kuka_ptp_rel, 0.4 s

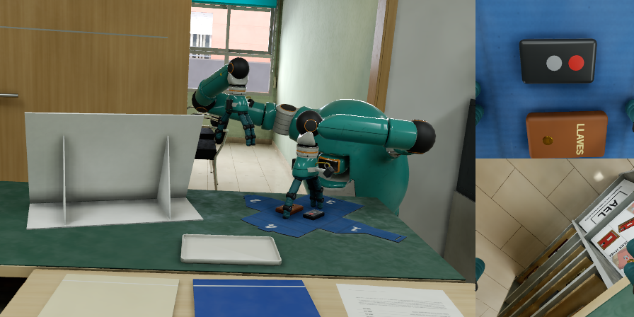R joints 112 77 -40 117 114 -115 -16, 419 -221 133, 0 0 -100, 0 100 0, 126, tips 0 -73 146, 12 71 147, -12 71 147. L joints 122 61 -77 86 -81 93 50, 584 173 17, 0 1 -100, 100 -3 0, 126, tips 0 73 146, 12 -73 147, -12 -73 146. Torso joints 323. Base. Camera 1769 898 447, -76 -62 -21, -64 77 6

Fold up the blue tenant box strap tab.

R: PTP_REL {A1 8.67, A2 -2.24, A3 -9.57, A4 -4.50, A5 0.62, A6 3.52, A7 -0.78}
R: GRIP(94.8)
R: SET_thumb({thumb_x 0.0, thumb_y 9.3, thumb_z -0.2})
R: SET_index({index_x 0.0, index_y -13.7, index_z -0.2})
R: SET_middle({middle_x 0.0, middle_y -13.7, middle_z -0.2})
L: PTP_REL {A1 1.52, A2 2.40, A3 1.89, A4 1.99, A5 1.63, A6 2.70, A7 -13.17}
L: GRIP(94.4)
L: SET_thumb({thumb_x 0.0, thumb_y -9.2, thumb_z -0.3})
L: SET_index({index_x 0.0, index_y 13.5, index_z -0.2})
L: SET_middle({middle_x 0.0, middle_y 12.5, middle_z -0.3})
